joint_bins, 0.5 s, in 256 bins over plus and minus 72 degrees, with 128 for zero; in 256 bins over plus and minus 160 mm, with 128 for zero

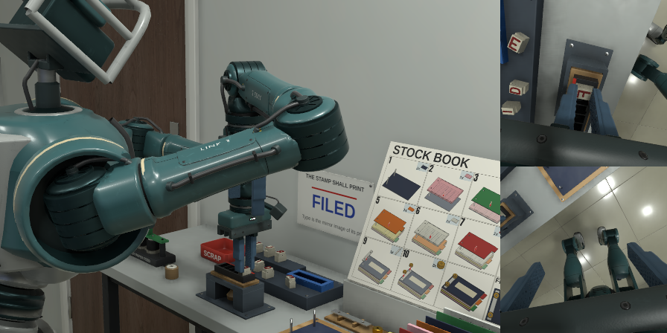R joints 108 17 -84 106 -70 96 -89, 352 -5 304, 0 0 -100, 0 -100 0, 110. L joints 77 52 -87 108 -100 86 -12, 433 221 96, 0 0 -100, -93 -36 0, 18. Torso joints 403. Base. Camera -81 -1192 651, 34 91 -22, 94 -35 1

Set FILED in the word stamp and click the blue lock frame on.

128 128 128 128 128 128 128 255 128 128 128 128 128 128 128 69 128 128 128 128
